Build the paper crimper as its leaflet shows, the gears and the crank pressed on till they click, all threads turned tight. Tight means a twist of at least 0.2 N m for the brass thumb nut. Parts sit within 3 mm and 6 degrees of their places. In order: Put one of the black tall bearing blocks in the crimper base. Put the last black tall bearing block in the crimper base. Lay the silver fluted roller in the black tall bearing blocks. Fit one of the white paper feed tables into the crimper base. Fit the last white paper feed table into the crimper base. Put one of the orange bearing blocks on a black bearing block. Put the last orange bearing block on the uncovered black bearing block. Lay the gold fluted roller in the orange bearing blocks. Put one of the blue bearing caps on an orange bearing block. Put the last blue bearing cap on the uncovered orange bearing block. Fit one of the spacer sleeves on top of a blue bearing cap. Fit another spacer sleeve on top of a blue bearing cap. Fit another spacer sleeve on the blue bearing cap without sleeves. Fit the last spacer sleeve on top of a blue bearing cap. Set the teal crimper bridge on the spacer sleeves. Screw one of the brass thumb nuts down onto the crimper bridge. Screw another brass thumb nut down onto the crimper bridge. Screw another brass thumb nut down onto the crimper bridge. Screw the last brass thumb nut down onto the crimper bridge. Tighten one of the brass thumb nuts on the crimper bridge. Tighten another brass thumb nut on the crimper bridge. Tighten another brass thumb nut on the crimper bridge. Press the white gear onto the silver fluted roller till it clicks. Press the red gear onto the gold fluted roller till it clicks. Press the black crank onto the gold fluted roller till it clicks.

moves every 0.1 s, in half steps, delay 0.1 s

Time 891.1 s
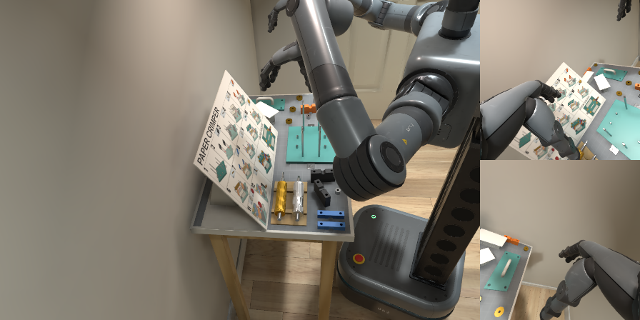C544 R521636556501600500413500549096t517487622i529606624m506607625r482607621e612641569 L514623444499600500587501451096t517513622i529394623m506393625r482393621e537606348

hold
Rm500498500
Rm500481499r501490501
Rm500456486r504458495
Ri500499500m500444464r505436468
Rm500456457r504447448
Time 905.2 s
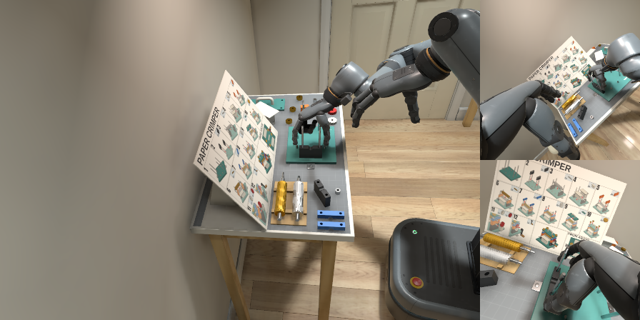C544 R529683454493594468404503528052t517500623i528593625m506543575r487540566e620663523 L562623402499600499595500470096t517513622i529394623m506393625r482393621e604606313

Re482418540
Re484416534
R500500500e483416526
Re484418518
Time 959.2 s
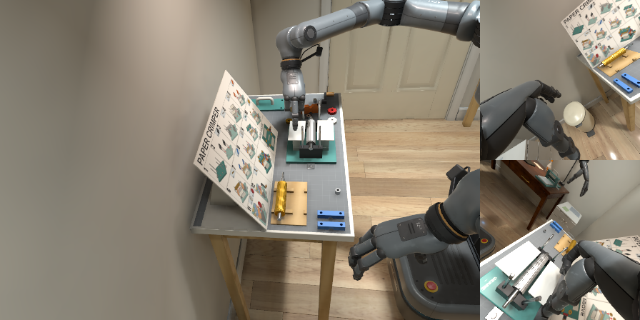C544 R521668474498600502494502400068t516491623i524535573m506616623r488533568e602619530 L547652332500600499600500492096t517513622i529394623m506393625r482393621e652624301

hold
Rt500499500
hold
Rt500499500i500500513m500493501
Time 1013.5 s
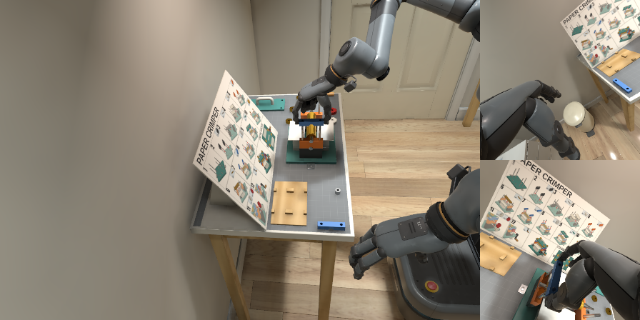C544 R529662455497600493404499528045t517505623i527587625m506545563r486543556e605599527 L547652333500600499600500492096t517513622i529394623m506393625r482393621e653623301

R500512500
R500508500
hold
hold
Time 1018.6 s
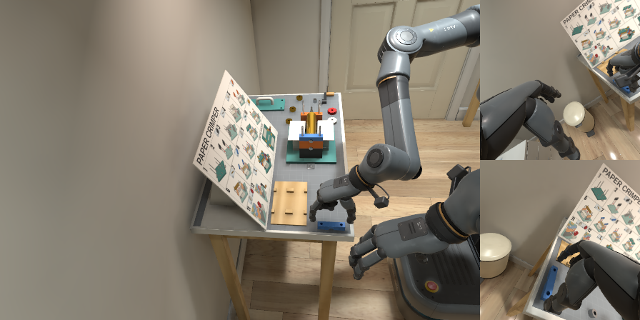C544 R532692387498600493404499527052t516500623i528593625m506544575r487540567e589620466 L547652332500600499600500492096t517513622i529394623m506393625r482393621e653623301

R500530502
R500518502
hold
hold
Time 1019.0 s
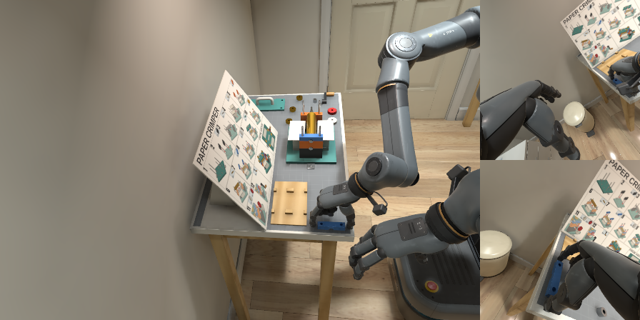C544 R533698387498600494404499527052t516500623i528593625m506544575r487540567e589623466 L547652332500600499600500492096t517513622i529394623m506393625r482393621e653623301

Rt500504500i499495500
Rt500506500i499493500
Rt500506500i499493500
Rt500506500i499493500
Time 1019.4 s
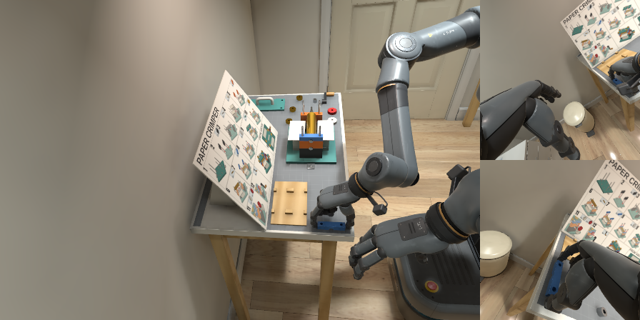C544 R533698387498600493404499527046t516503623i527589625m506544575r487540567e589623466 L547652332500600499600500492096t517513622i529394623m506393625r482393621e653623301

Rr500500499
Rt501510501i499490501m500500497r500500497
R500494500t502515500i499485500
R500474502i499486500m500500497r500500497
R501450510m500500497r500500497
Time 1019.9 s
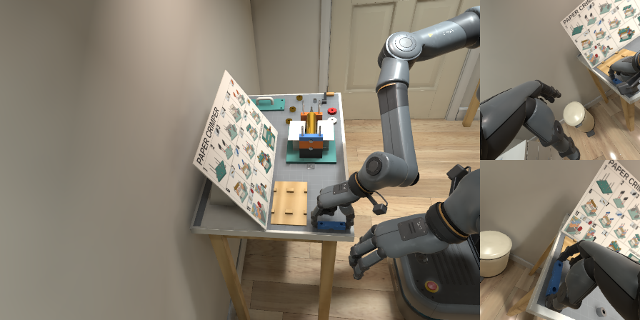C544 R533697387498600494404499527044t516505623i527587625m506544572r487540564e589623466 L547652332500600499600500492096t517513622i529394623m506393625r482393621e653623301

R502434536m500500497r500500497e491454545 Le500498500
R501428564i499486499m500500497r500500497e490444572
R501434584
R501440595m500500497r500500497
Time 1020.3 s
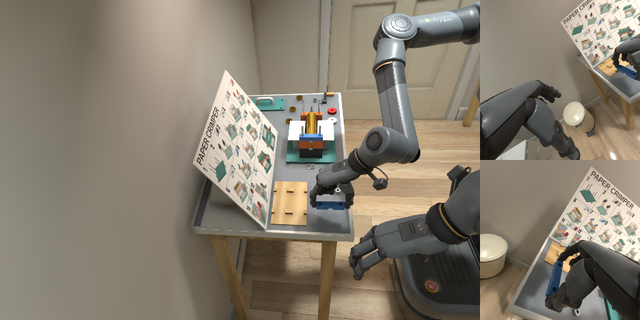C544 R533683396497600493404499527044t516505623i527587625m506544569r487540561e588614475 L547652332500600500600500492096t517513622i529394623m506393625r482393621e653623301

R501448599
R501452600e517460597
R501454600m500500497r500501498
R501456602
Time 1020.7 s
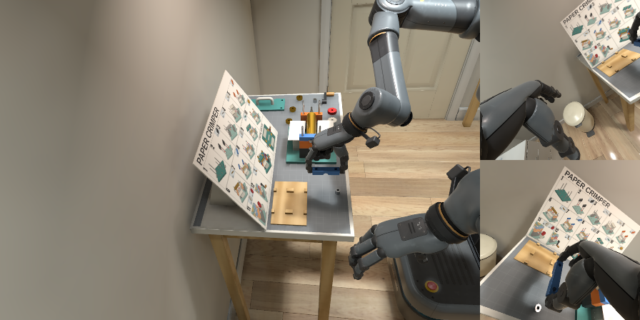C544 R533672417497600493404499527044t516505623i527587625m506544566r487540558e589606496 L547652333500600500600500491096t517513622i529394623m506393625r482393621e653623301

R502462604
R502464604m500501499r500502499e544476586
R502466604e549476581
R502468604e555480578
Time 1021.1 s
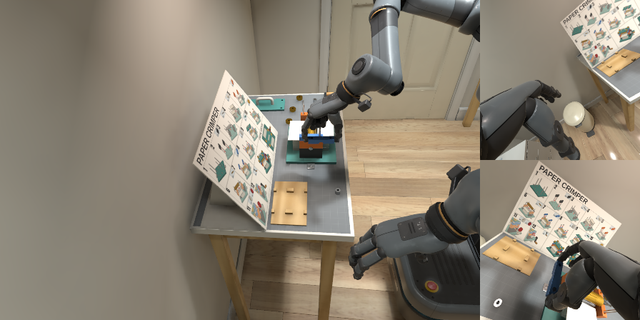C544 R533663440497600493404499527044t516505623i527587625m506545564r487542556e597601516 L547652333500600499600500491096t517513622i529394623m506393625r482393621e653623301

R502470606e561486574
R502474608e564490569
R502478606e565494563
R500484607e567496557
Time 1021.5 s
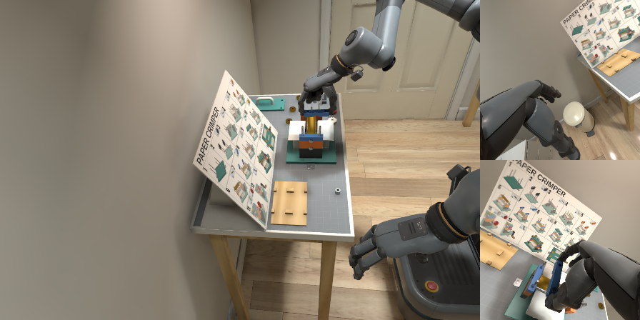C544 R534657463497600493404499527045t516505623i527587625m506545564r486543556e610598533 L547652333500600499600500491096t517513622i529394623m506393625r482393621e653623301

R500496605e564502549
R501506595e559502540
R501524566e537510526
R500534536e515512512
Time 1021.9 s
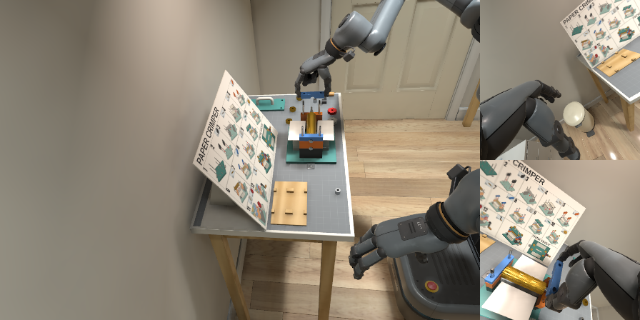C544 R534657484497600493404499527045t516505623i527587625m506545564r486543556e624598543 L547652333500600499600500492096t517513622i529394623m506393625r482393621e653623301

R500524514e505508506
hold
hold
hold
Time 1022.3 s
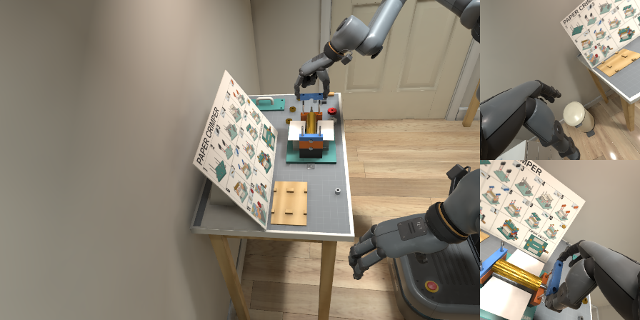C544 R534661487498600494404499527045t516505623i527587625m506545564r486543556e626599545 L547652332500600499600500492096t517513622i529394623m506393625r482393621e653623301

R500504498498502502500
R498510498496502502500
R500512500
R500510502
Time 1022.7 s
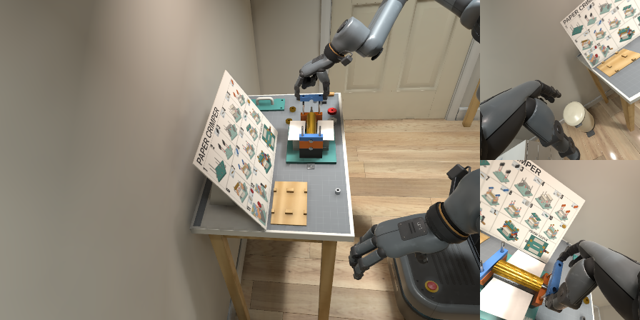C544 R534663487496600492404499528045t516505623i527587625m506545564r486543556e626600545 L547652333500600499600500492096t517513622i529394623m506393625r482393621e653623301

R500508500
R500508500
hold
R500502500
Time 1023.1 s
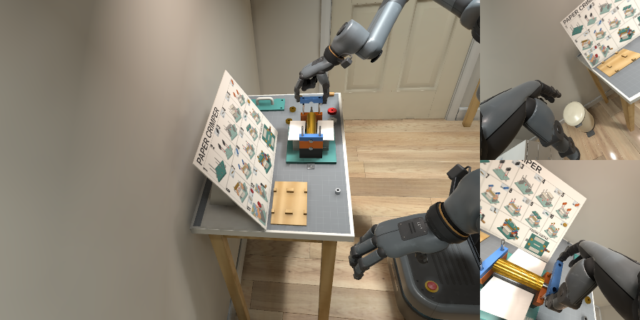C544 R534664487496600492404499528045t516505623i527587625m506545564r486543556e626601546 L547652332500600499600500492096t517513622i529394623m506393625r482393621e653623301

hold
hold
R500520500
R500542500
R500550500
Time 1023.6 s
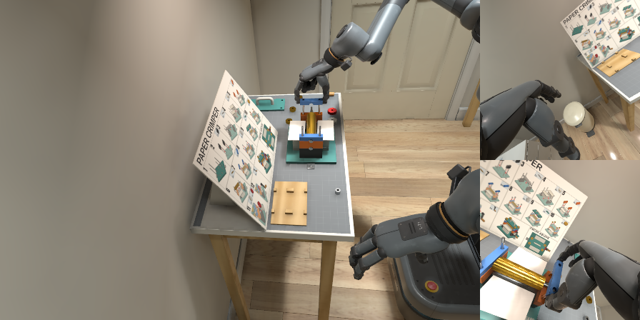C544 R534667487496600492404499528045t516505623i527587625m506545564r486543556e625601546 L547652332500600499600500492096t517513622i529394623m506393625r482393621e653623301

R500544500
R502534500
R502522500
hold
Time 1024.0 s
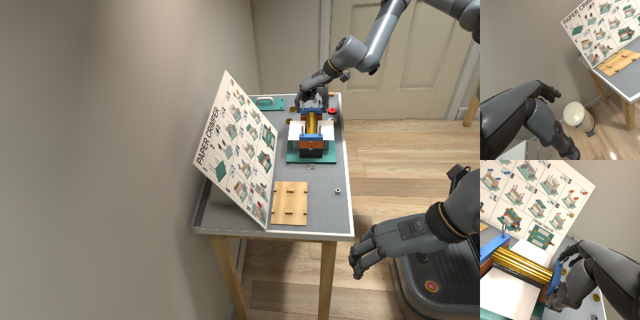C544 R534676487497600492404499528045t516505623i527587625m506545564r486543556e624606546 L547652333500600499600500492096t517513622i529394623m506393625r482393621e653623301

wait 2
Rt501511500i499490500
Rt501504500i500497500
Rt500499500i500501500
Rt500499500i500501500
Rt500498500i500502500
R500502500t500498500i500502500
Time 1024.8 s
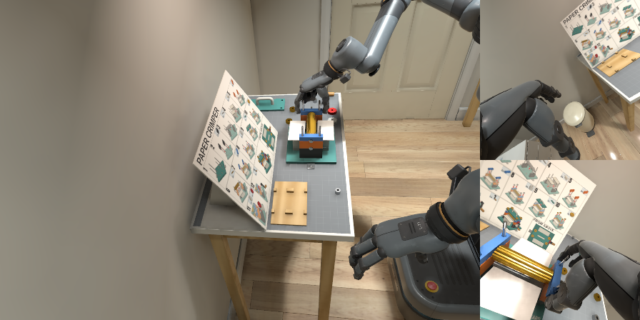C544 R534677487496600492404499528047t516503623i527589625m506545564r486543556e624606546 L547652333500600499600500492096t517513622i529394623m506393625r482393621e653623301

Rt500496500i500504500
Ri500504500m500500501r500500501
Rt500498500m500499505r500499505
Rt501500500i500501500m500500506
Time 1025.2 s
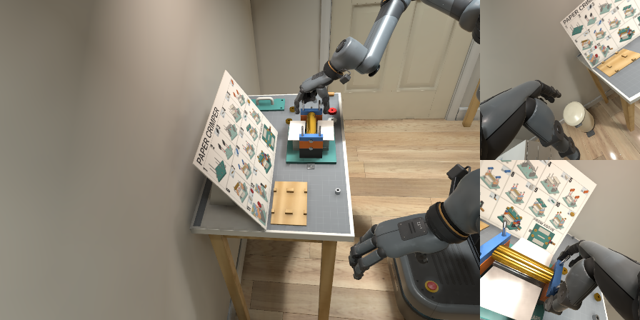C544 R534677487496600492404499528052t516500623i528592625m506545564r486543556e623606546 L547652333500600499600500492096t517513622i529394623m506393625r482393621e653623301

R500496500m500500506r500499505
R500480500m500500506r500499505
R500460500m500499505r500499505
R500444500r500499504e512472501
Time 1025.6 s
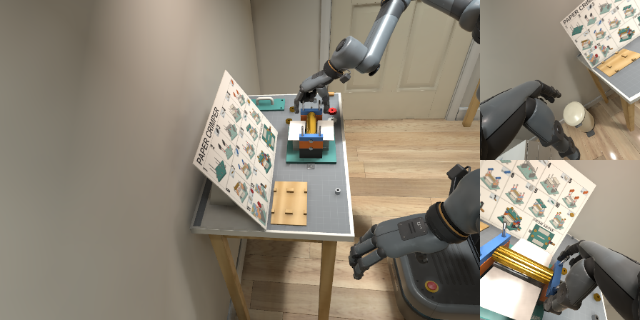C544 R534675487496600492404499528052t517500623i528593625m506544571r487541562e624606546 L547652333500600499600500492096t517513622i529394623m506393625r482393621e653623301

R500438500m500500502e512470499
R500446500
R500460500
R500478502
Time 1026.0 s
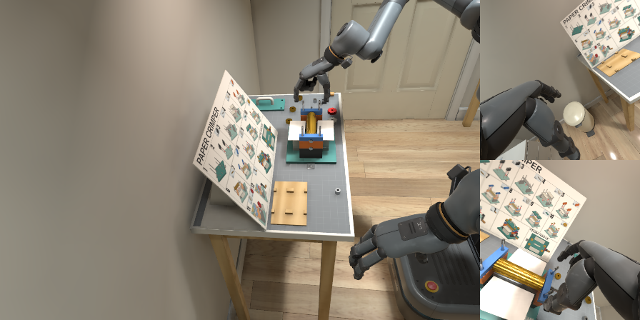C544 R534663487496600492404499527052t517500623i528593625m506544575r487540566e626600546 L547652332500600499600500492096t517513622i529394623m506393625r482393621e653623301

hold
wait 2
Rm500500501
Rt500497500i500504500m500501511
Rt500492500i501508500m500513533
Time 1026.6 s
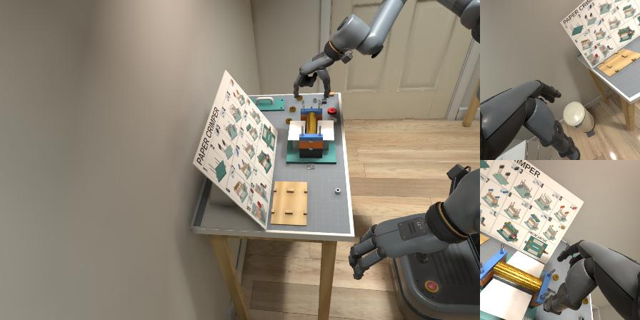C544 R534661487496600492404499528052t517500623i528593625m506544575r487540566e627600546 L547652333500600499600500492096t517513622i529394623m506393625r482393621e653623301

Rt500489499i501510499m500542546
Rt500491498m500555538
Ri501505499m500550518
Rm500528502
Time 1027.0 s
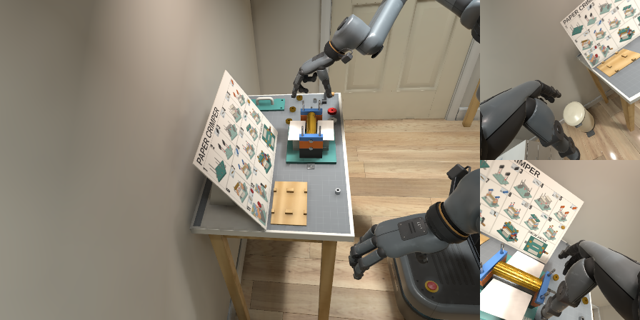C544 R534661487496600492404499528084t516490623i529603624m506578622r487540566e627600546 L547652333500600499600500492096t517513622i529394623m506393625r482393621e653623301

Rm500513499
Rm500505499
hold
hold
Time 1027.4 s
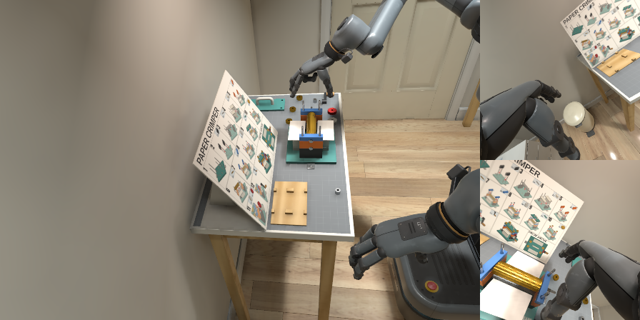C544 R534661487496600492404499528096t516488621i529606623m506607624r487540566e627600546 L547652333500600499600500492096t517513622i529394623m506393625r482393621e653623301

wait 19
R499504524500490500500t500512502i500497501m500495500
R495512549502480500500t500517502i499491501m500490500
R497532561504472500500t500519502i499489501m500487500
R499552559506466499500t500514500i499488500m500487500
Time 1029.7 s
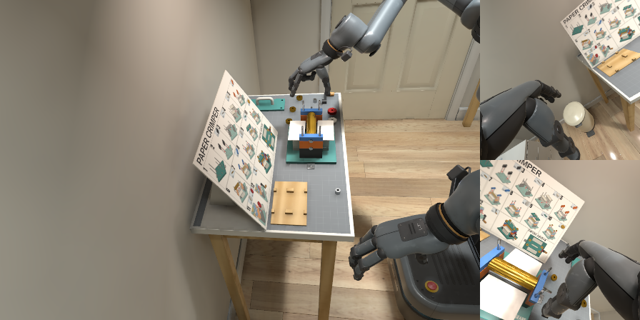C544 R533662492497600492402499521089t516496623i529602625m506603624r487540566e630600547 L547652332500600500600500492096t517513622i529394623m506393625r482393621e653623301

R499568548506464501500t500512500i499489500m500487500
R502576538506466501500t500512500i499488500m500488500
R505580528506466501500t500512500i499488500m500488500e500518504
R506578521504466502500t500511500i499488500m500488500e498512502
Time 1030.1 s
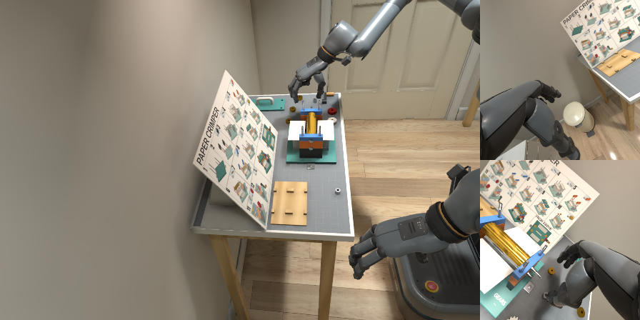C544 R533678503499600497400498492053t516515624i527585625m506585624r487540566e634605551 L547652333500600499600500492096t517513622i529394623m506393625r482393621e653623301

R504564516504474502500t500509500i499488500m500488500
R503548510504482502500t500506500i499488500m500488500
R502524504502490500500t500501500i500495500m500495500
R500506502t500502500i500495500m500495500
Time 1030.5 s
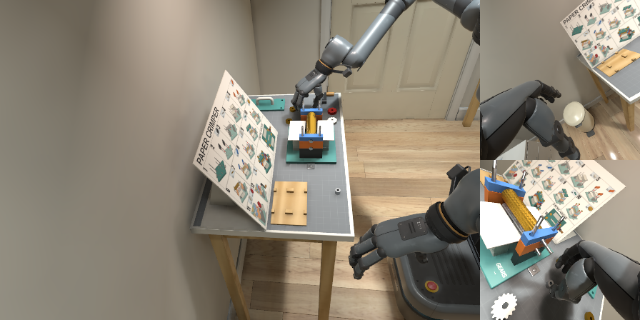C544 R534690506498600500403498475031t516524624i526572625m506572624r487540566e633607551 L547652333500600499600500492096t517513622i529394623m506393625r482393621e653623301

Rt501509498i500495499m500496499r500500499
Rt500501500i500497500m500498500r500500501
R502502500t501509498i500495499m500496499r500500499
R502514500t500497501i500501501m500501501r500500501
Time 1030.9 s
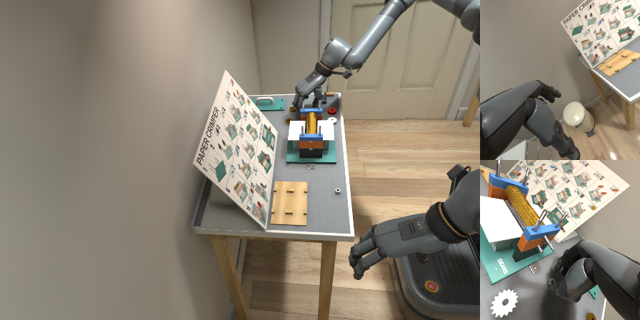C544 R534690507498600500404498473020t517530623i525566624m506566624r487540566e633607550 L547652333500600499600500492096t517513622i529394623m506393625r482393621e653623301

R502528502i500501500
R500532502
R500528500
R500516498
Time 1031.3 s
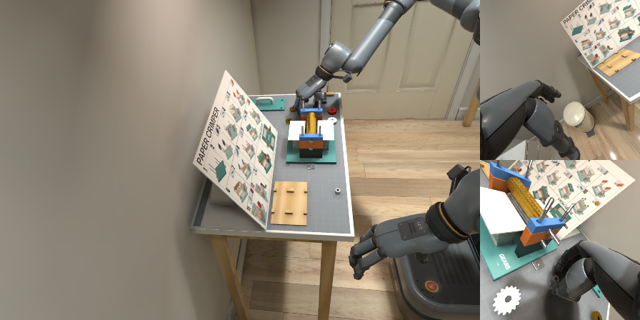C544 R535695507498600500404499473022t517528623i525567625m506567625r487540567e632610550 L547652333500600499600500492096t517513622i529394623m506393625r482393621e653623301

Rt500499500
hold
hold
Rt500503500i500498500m500497500
Rt500505500i500496500m500494500
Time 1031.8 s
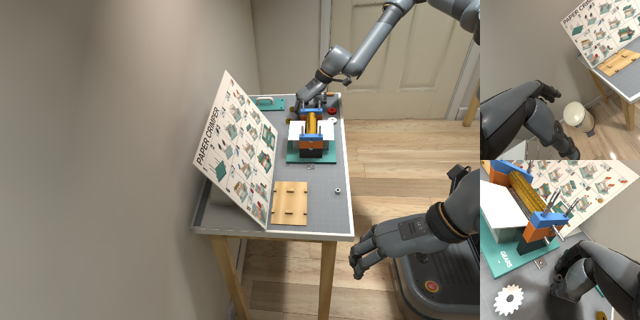C544 R535697507498600500404498473023t517527624i525567624m506567625r487540567e631611550 L547652333500600499600500492096t517513622i529394623m506393625r482393621e653623301

hold
Rt500505500i500496500m500494500
Rt500504500i500496500m500494500
Rt500504500i500496500m500494500
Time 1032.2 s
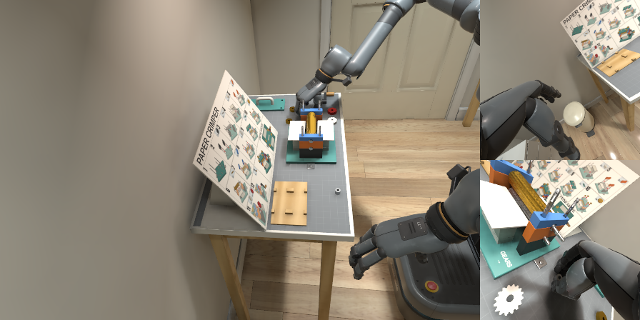C544 R535697507498600500404498473013t517532624i525563624m506560625r487540567e631611550 L547652333500600499600500492096t517513622i529394623m506393625r482393621e653623301

Rt500504500i500495500m500494499
Rt500499500i500495500m500499499
Rt500499500i500495500
Rt500503499i500499500m500498499
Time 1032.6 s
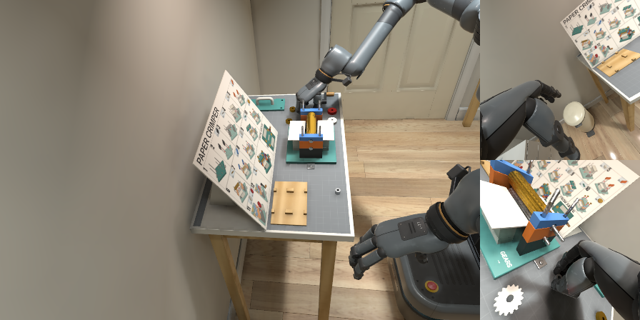C544 R535697507498600500404498473008t517533624i524558625m506557625r487540567e631611550 L547652333500600499600500492096t517513622i529394623m506393625r482393621e653623301

Rt500509498i500499499m500496499r500500499
Rt501513496i500498498m500494498r500500497
R500496500t501512497
R500474500500496500500t501510497i500496498r500500497
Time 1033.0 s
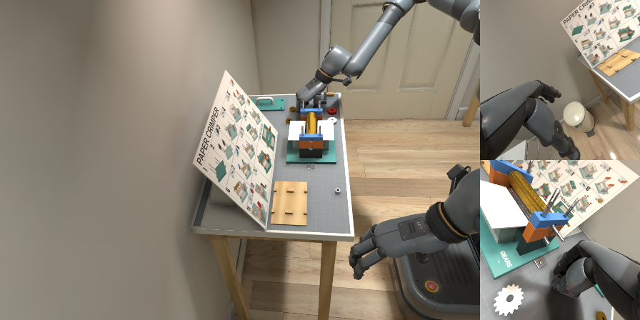C544 R535697507498600500404498473005t517535623i524558624m506557625r487540565e631611550 L547652333500600499600500492096t517513622i529394623m506393625r482393621e653623301

R500446500500490500500i500495499r500500497
R500418496500480500500m500494497r500500497
R499400488500470500500
R496392480500464500500t501510497m500493497r500500497
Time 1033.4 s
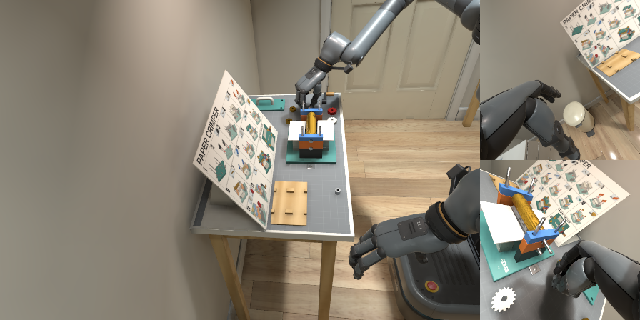C544 R534684506498600500407498463005t517535623i524558625m506557625r487540562e634605550 L547652333500600499600500492096t517513622i529394623m506393625r482393621e653623301

R493392475500460500500t501511496i500494498
R490398461500460498500t501513496m500492497r500501497
R484408447500462498500e468476479
R479440436500466500500r500501498
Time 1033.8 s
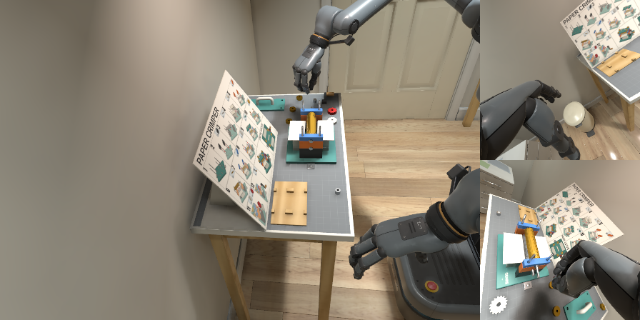C544 R533662499498600499421498439004t517536623i524557625m506556625r487541559e634599549 L547652333500600499600500492096t517513622i529394623m506393625r482393621e653623301

R475474434500470500500r500501498
R481512452500476498500
R487532473500484500500
R495526489
